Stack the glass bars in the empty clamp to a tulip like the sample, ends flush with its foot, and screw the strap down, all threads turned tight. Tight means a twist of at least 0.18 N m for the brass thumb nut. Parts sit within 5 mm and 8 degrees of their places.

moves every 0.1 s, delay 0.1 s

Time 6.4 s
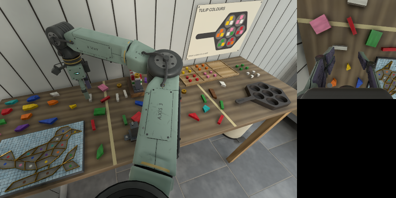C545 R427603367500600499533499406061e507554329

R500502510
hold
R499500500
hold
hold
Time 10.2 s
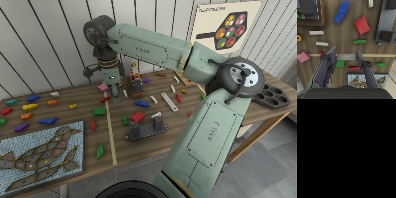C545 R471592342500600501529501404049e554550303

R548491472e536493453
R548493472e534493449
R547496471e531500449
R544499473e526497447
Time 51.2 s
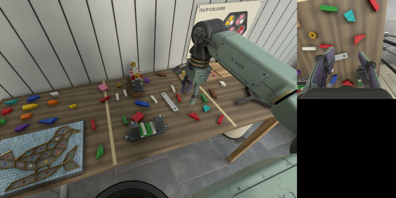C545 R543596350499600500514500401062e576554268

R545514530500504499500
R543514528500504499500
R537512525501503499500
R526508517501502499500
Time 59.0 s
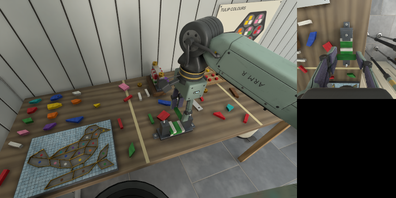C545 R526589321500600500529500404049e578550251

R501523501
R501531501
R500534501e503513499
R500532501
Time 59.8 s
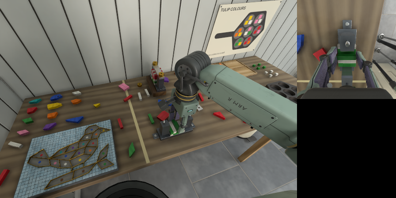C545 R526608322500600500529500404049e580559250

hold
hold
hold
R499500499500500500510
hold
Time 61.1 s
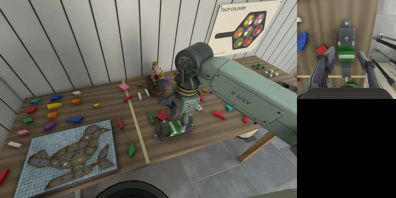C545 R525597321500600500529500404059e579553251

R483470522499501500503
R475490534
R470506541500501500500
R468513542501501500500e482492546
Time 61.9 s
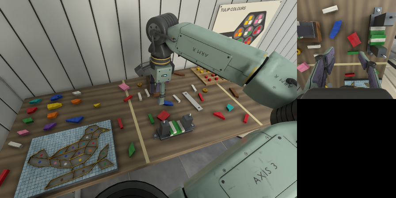C545 R506593347500600499526499404062e567544282

R470519539501501500500
R470519539501501500500
R475516533
R483512523501501501500
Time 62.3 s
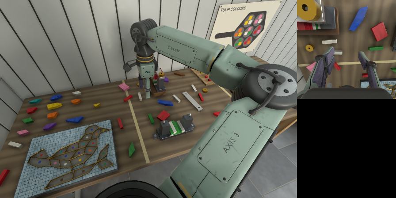C545 R492601366500600499524499403062e553548302

R491507513
hold
R499501501
hold
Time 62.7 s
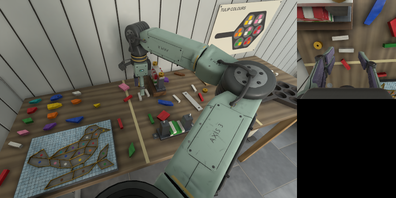C545 R489604370500600500524500403062e551549305

hold
R500506500
R500512500
R500520500
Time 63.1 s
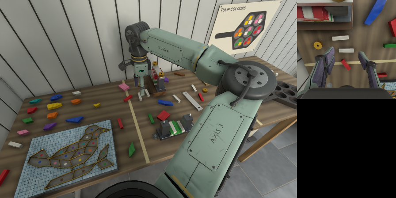C545 R489605370500600500524500403062e551550305

R500524500
R500521500
R500514500
R500507500
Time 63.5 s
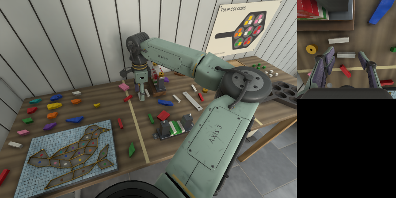C545 R489614370500600500524500403062e552554306

hold
hold
hold
R500500500500501500482
hold
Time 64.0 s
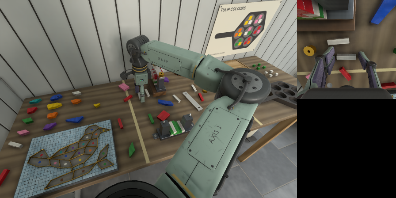C545 R489615370500600500524500403062e552554306

hold
hold
hold
hold
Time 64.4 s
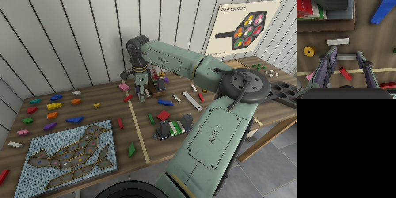C545 R489615370500600500523500403049e552554306

R500500500500500500493
R500500500500500500504
hold
hold
R500496500
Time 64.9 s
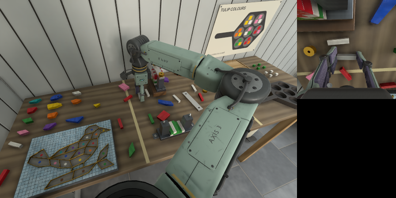C545 R489615370500600500523500403049e552554306

R500488500
R503477497
R508465492500499499500
R515463482
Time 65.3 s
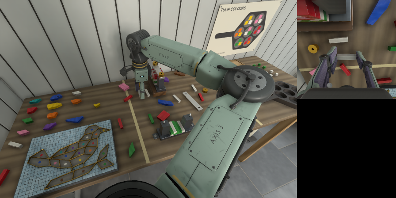C545 R490608369500600500523500403049e552552305

R524471470500499500500
R531480462499499501500
R535482459499498500500
R534483460
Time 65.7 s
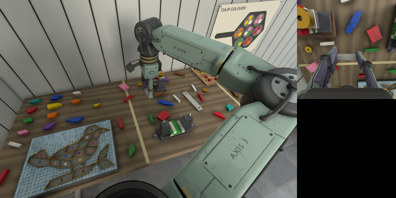C545 R500597357500600501525501403049e560546293

R533484460499499500500
R533486460499498500500
R534487460
R534490460
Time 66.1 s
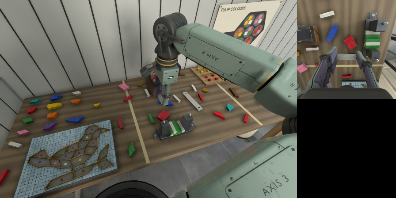C545 R516589337500600501527501404049e573546269

R533495460499499500500
R528499466499498500500
R521500475e507507469
R512501486e502501483
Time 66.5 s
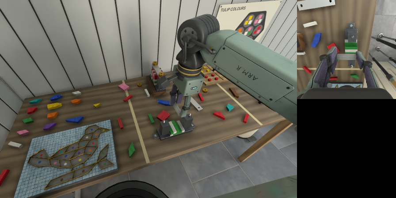C545 R526588324500600501529501404049e577549254

R505501494
hold
hold
R500505501
R501512501
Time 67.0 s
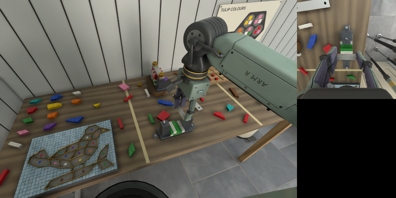C545 R528588322500600500529500404049e578549250

R501523502
R501531501
R500535501
R500532500
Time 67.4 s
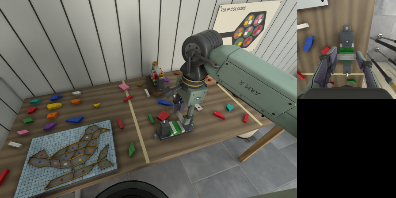C545 R529599322500600500529500404049e580556250

R500523500
R500516500
R499509499
R498505498
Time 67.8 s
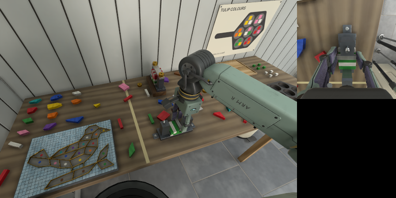C545 R529607322500600500529500404049e580559249

hold
hold
hold
R500501500500500500510
hold
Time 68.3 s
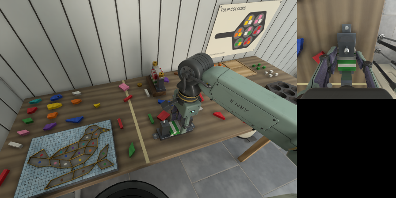C545 R528609322500600500529500404049e580560249

hold
hold
hold
hold
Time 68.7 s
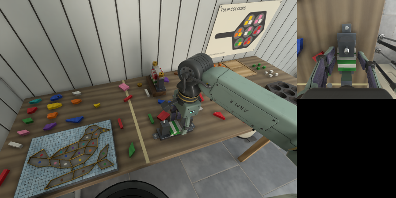C545 R528609322500600500529500404059e581560249

R500496500
R500489500
R500478500
R500465500
R497457501499499500497
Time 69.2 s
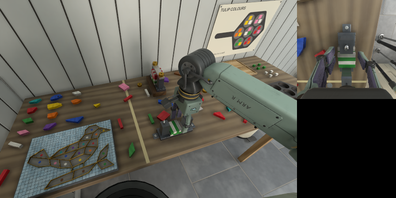C545 R528602322500600500529500404059e580556249

R492455504
R481466510500499500500
R467485517500499500500e488479531
R458501521500498500500
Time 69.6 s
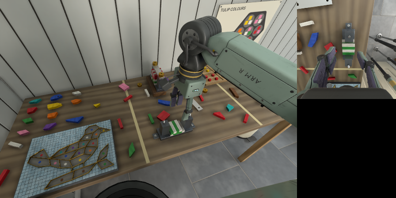C545 R524587324500600500530500405056e577548254

R456508522
R461516520500499500500
R470528515500499500500
R482532509
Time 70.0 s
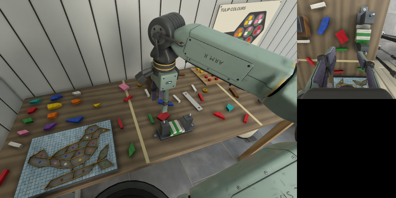C545 R507590333501600499532499405056e571543271

R491525505
R497515502
hold
hold
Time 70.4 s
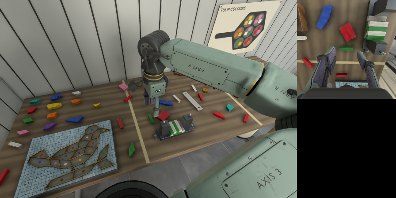C545 R502600335500600499533499406056e570547277

R500500500
hold
R500504500
R501510500
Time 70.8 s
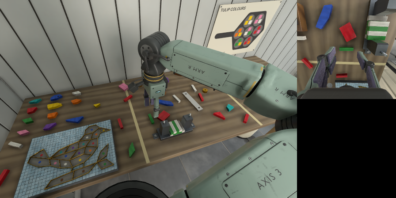C545 R502601335500600500533500406056e570547277

R501520500
R500530501
R500531500
R500523500
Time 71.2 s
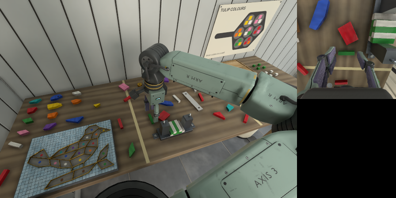C545 R502612335500600499533499406056e571552278

R500513500
hold
hold
hold
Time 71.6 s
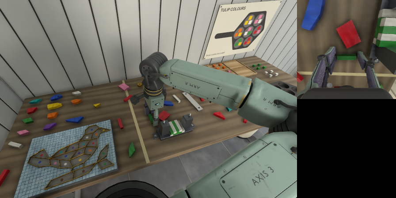C545 R502615336500600500533500406056e572553278

R500500500500499500488
hold
R500501500500500500500
hold
hold
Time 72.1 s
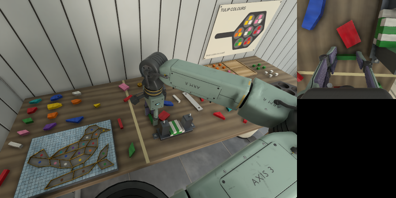C545 R502615336500600500533500406049e572553278

hold
R500501500500500500493
R500501500500500500504
hold
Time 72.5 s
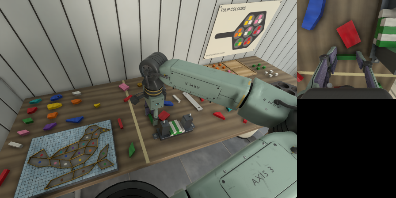C545 R502615336500600500533500406049e572553278

R500500500
R500496500
R500488500
R501475499
R503460499
R508451497
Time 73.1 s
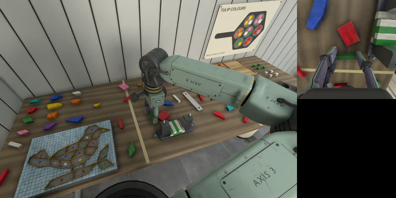C545 R502608335500600500533500406049e571549276

R514450494500501500500
R525460489
R539476484499502500500e511497463
R548490481499502500500
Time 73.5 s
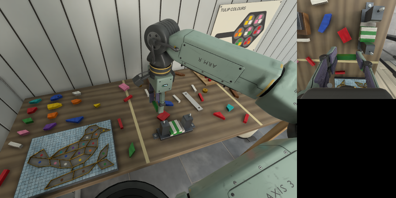C545 R508591333500600501533500406049e572544270

R550497480500502500500
R541500483
R530501488499501499500
R517501493499501499500
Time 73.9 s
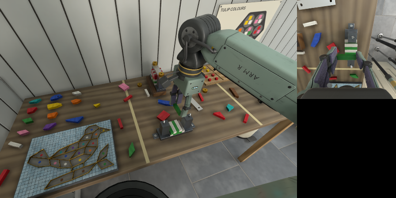C545 R527588325499600501530501405049e577549252

R507500497
hold
hold
hold
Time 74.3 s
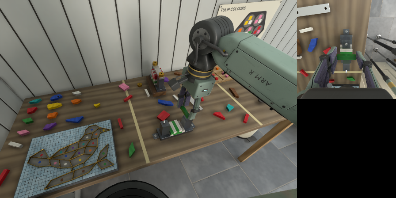C545 R532588323500600500529500404049e578550249

R500507501
R500516501
R499527501
R499534501
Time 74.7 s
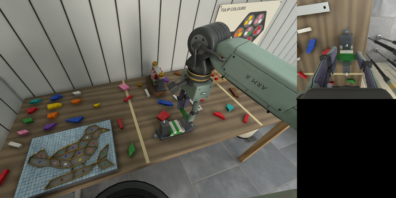C545 R532594323500600500529500404049e579553249

R500534501
R500528500
R500520499
R500514499
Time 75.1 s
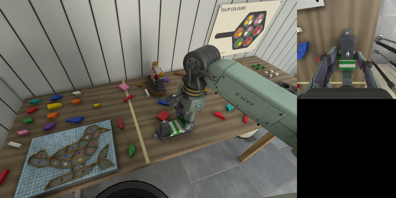C545 R532606323500600500529500404049e580559249

R501508500
R501504499
R500502499
hold
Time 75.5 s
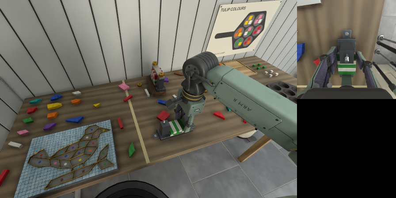C545 R532609323500600500529500404049e581560248

hold
R500501500500500500510
hold
hold
hold
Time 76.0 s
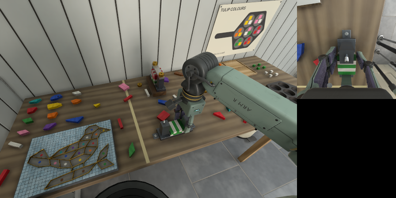C545 R532609323500600500529500404056e581560248

R500495500
R500488500
R500476500
R500462500e495478500
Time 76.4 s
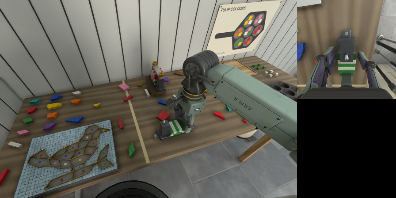C545 R532605323500600500529500404059e580558248

R500455506500499500497
R500458515500498500500
R500472529500496500500
R500491543500494500500
